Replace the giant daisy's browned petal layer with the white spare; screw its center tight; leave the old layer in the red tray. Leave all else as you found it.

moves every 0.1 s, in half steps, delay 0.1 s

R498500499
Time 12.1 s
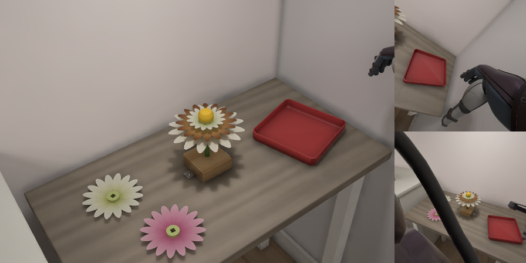C540 R600644463500600500468500595081t513490603i518589604m503590605r489590602l476588586e654621396

B500501503
R499498498 B501503511
B503505522
B504508533
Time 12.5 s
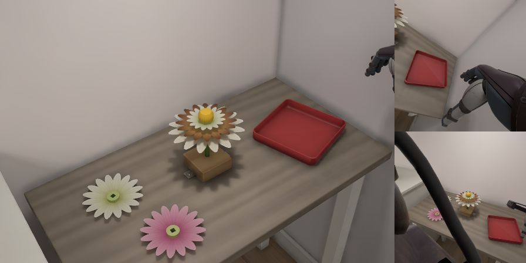C540 R595643463500600500465500594081t513490603i518589604m503590605r489590602l476588586e650621398

B505510543
B506513552
B508514560
B508516567
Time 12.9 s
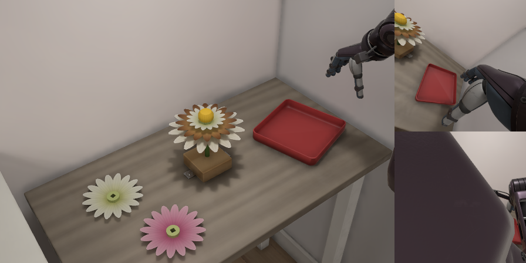C540 R569644464500600500452500588081t513490603i518589604m503590605r489590602l476588586e633621408

B508518573
B509519577
B509519580
B509520582
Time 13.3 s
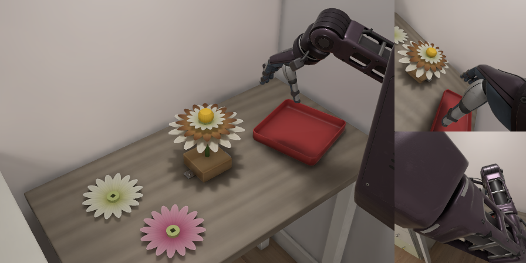C540 R530644458500600500433500575081t513490603i518589604m503590605r489590602l476588586e606621417

B509520582
B509520579
B509519576
B508517572
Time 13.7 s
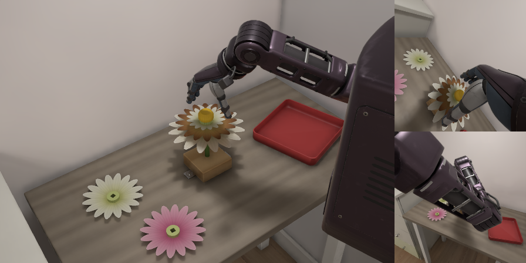C540 R492644442500600500418500557081t513490603i518589604m503590605r489590602l476588586e575621420

B507515565
B507514559
B506512550
B505509539
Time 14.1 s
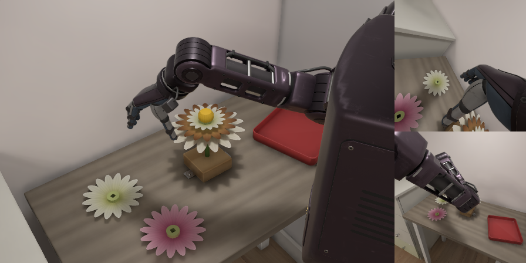C540 R467644424500600500409500542081t513490603i518589604m503590605r489590602l476588586e552621417

B504507529
B502505518
B501502508
hold
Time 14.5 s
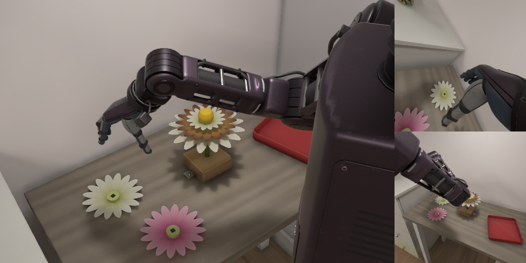C540 R459644417500600500407500536081t513490603i518589604m503590605r489590602l476588586e544621415

hold
hold
hold
hold
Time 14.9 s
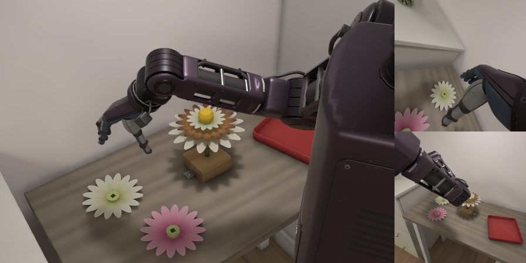C540 R459644417500600500407500536081t513490603i518589604m503590605r489590602l476588586e544621415

R501502498
R501514498e502514501
R501528498e500530500
R501542498e500542500
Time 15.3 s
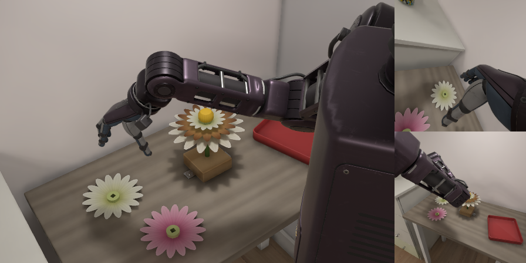C540 R459647417500600500407500536081t513490603i518589604m503590605r489590602l476588586e545624415

R501550498e502546499
R501554498e502546499
R499548498e502544501
R499540498e500542500
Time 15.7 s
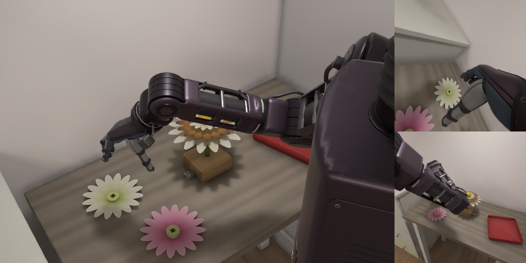C540 R459658417500600500407500536081t513490603i518589604m503590605r489590602l476588586e545634415

R501540498e500542500
R501540498e502542501
R501540498e499542502
R499540498e499542502
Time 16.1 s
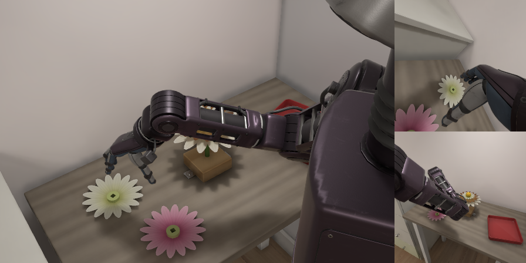C540 R459667417500600500407500536081t513490603i518589604m503590605r489590602l476588586e545643415

R499540498e500542500
R501534498e499540502
R501520498e499530504
R501506498
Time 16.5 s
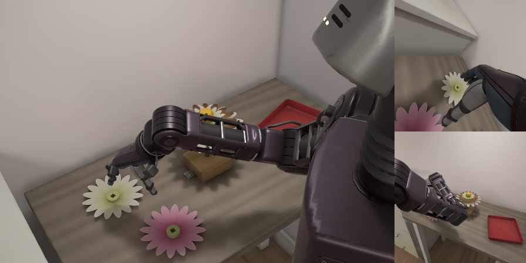C540 R459674417500600500407500536081t513490603i518589604m503590605r489590602l476588586e544651415

hold
hold
hold
hold
hold
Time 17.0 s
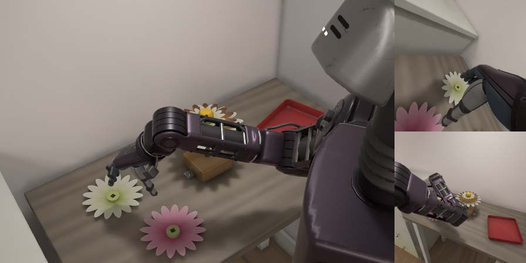C540 R459674417500600500407500536081t513490603i518589604m503590605r489590602l476588586e544651415

Rr500495501l500499500
Ri501500500m501500500r500472498l501485506
Ri502500500m502500500r501448478l504459500
Rr502455460l506448478
Rr500477459l504465462
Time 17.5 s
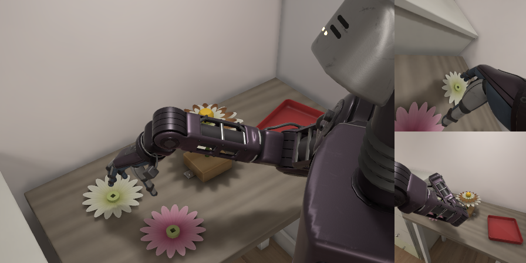C540 R459674417500600500407500536081t513490603i519589604m505590605r491546590l479556590e544651415

Rr501494478l502488468
Rr500499491l500500485
Rr501500496l500500495
R504496501t500510501i500487501m500489500l500500497
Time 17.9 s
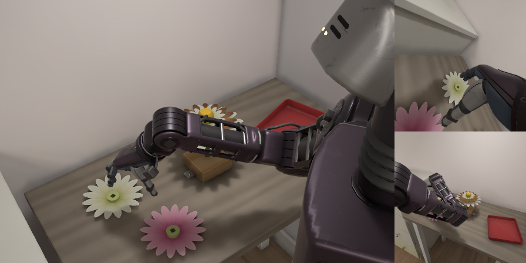C540 R459674417500600500407500536081t513489603i520589604m505590605r491533557l482533553e544651415

R512490510t500512501i500485501m500488500e514480523
R522482523500502500500t500514501i500488500m500488500e530458542
R537472538t500504501i501500500m500498500e544438556
R550462550500502500500t501518499i500492500m500491499r500500498l500500498e559428556
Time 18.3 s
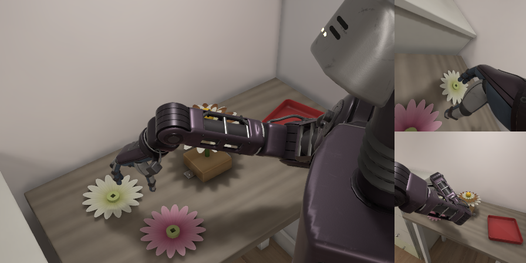C540 R462671421500600500407500537060t513503605i520574605m505577605r492534555l482533550e550644423

R561454561500504500500t500502500i500498500m500498500r499500500l501500500e569428549
R566452567500506500500t501518498i499490500m500491499r500500499l500500499
R567454569t499496500i500501500m500499501r500500501l500500501
R569454572500504500500
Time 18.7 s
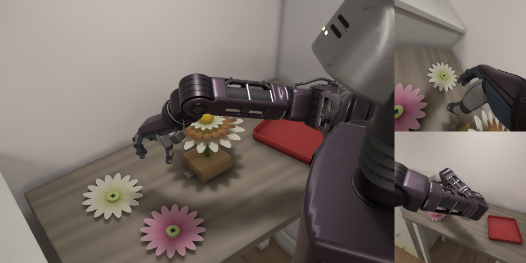C540 R475662435500600500408500540041t513516605i520568606m505570605r492534555l482533549e565628432

R569456570500506500500m500502500e573416515
R569458570
R567462571501504498500
R565470571501504498500
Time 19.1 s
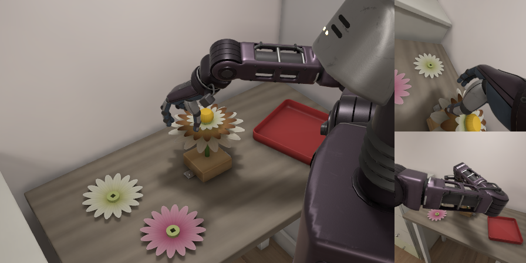C540 R490653450499600500409500542051t512508605i520571606m505571605r492534555l482533550e579616432

R563486564501504498500
R550502550501504498500
R531516530
R513518512
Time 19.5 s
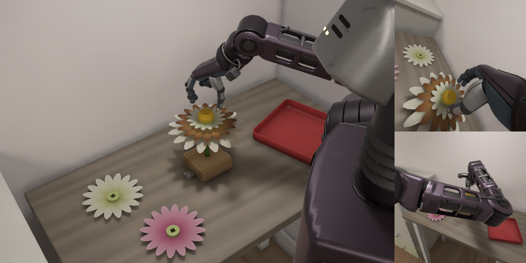C540 R502651462500600499410500544051t512508605i520571606m505571605r492534555l482533550e583621428

R503512503
hold
hold
hold
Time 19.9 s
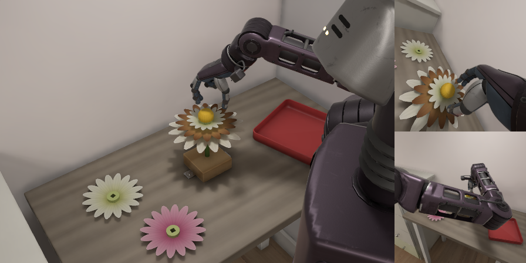C540 R503653463500600500410500545051t512508605i520571606m505571605r492534555l482533550e584622428

hold
hold
R499498498
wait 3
R487502494t500503500i500496500m500496501
R478506490502500501500m500496501
R480522490m500497500
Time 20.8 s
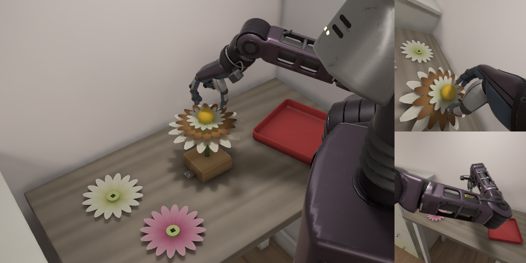C540 R500653462500600500410500545046t512509605i520568606m505569606r492534555l482533550e583621429

R487536494t501505499i500497500m500497499l500500499
R493536496t501517497i499492499m500491498r500500498l501500498
R497526497t500500499i500500499m501500500r499500500l501500500e501502498
R499514498t500495500i500503500m500503500r500500501l500500501
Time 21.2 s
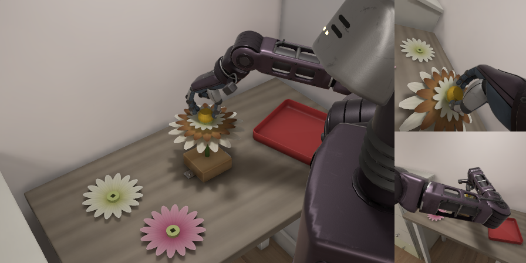C540 R499660461500600500410500545034t513516604i519563605m505563605r492534554l482533549e582622429

Rt500494501r500500501l500500501
Rm500502500
Rt500499500
Rt500506500i500495500m500495500
R501498498
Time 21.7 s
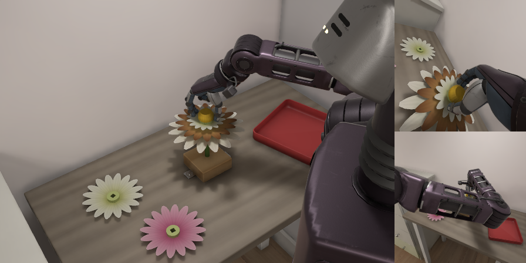C540 R499661462500600500410500545044t513511604i520567605m506567605r492534555l482533550e582622429

Ri500495500
R500500500500498500500t500504500i500495500m500496500
R501500498500496500500t500504500i500495500m500496500
R501498498500494500500t500499500i500495500m500496500
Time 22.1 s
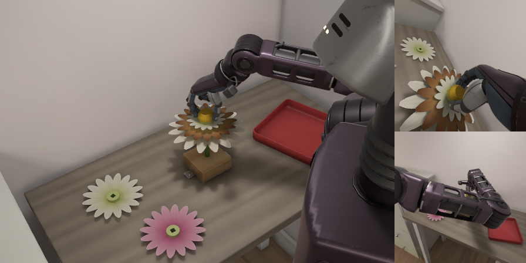C540 R499661462500600500410500544032t513516605i520561605m505561605r492534555l482533550e582622429

R499498498500486500500i500500499m500498501
R499500498500458500500t500513497i499494498m500495498r500500499l500500499
R501500498500428500500t502525493i499488497m500490496r500500497l500500498
R501498498500412500500t502529491i499486497m499488495l501500498
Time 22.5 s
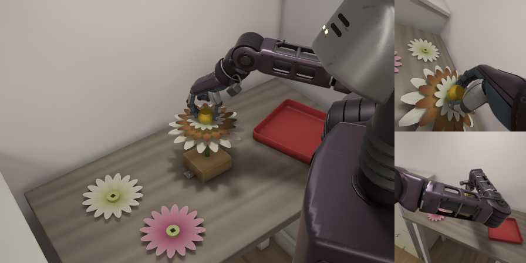C540 R499661462500600500403500523028t514518604i520559605m505559605r492534555l482533550e581619430

R498496499500410500500t499529490i498484496m499487495r500500498l501500498
R497496497500426500500t499529489i498484495m500486494r500500498l501501498
R499496498502444501500t499530488r500500498e464486517
R498496499502470501500t498530488r500500498l500500498
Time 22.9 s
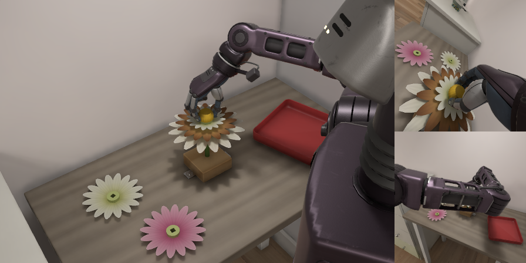C540 R499661462500600500406500467026t516519604i520558605m505558605r492534552l483533547e573615434

hold
R499496498500498500500r500500498l500500498
hold
hold
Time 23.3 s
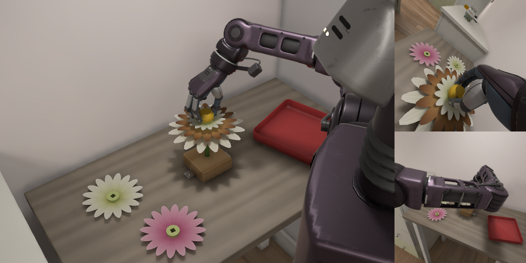C540 R499661462500600500409500459026t515520604i520558605m505559605r492534550l482533545e572615435

Rt499523492i498488496m499489496r500501499
Rt499508498i499496499m500496499r500501500
R496496499499500504500t500499500i500501500m500501500r500500501
R494494498498500508500t500497500i500503500m501503500
R487494494497502510500t500496500i500505500m500505500
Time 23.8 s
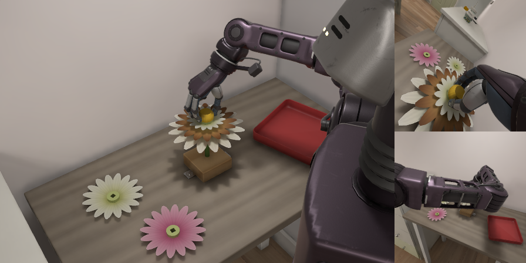C540 R499660462497600499409497458031t515516605i520559605m505560605r492534550l482533544e572615435

R482496491498502508500t498493499i500509500m500507500r500500502l500500502
R477498500498508506500t497496499i500506500
R476500512499516502500
R471500514500522500500t496505500r500500502l500500501
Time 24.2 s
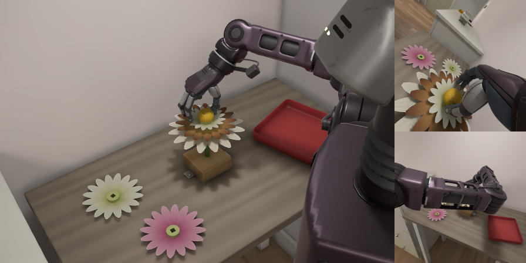C540 R495660463493600498407493464050t515505604i520567605m505566605r492534551l482533546e571617434

R467500505500522500500t496507500l500500501
R469500493500522500500t498509500l500500501
R474500482500522500500t501510500r500500502l500500501e504494501
R484500475500524500500t505510500l500500501e516484501
